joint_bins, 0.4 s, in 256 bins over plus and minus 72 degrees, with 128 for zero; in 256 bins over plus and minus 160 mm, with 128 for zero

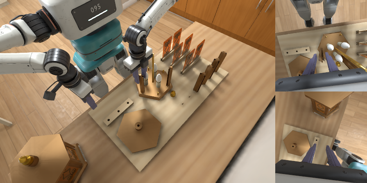R joints 132 58 -127 122 -72 79 136, 372 -260 213, 0 0 -100, -98 -18 0, 44. L joints 106 13 -106 100 104 -76 86, 400 6 162, -1 0 -100, -5 100 0, 38. Torso joints 367. Base. Camera 763 -265 781, -43 29 -85, 66 75 -8

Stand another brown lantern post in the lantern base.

128 128 128 128 128 128 128 87 137 130 133 126 138 120 124 75 127 128 128 128
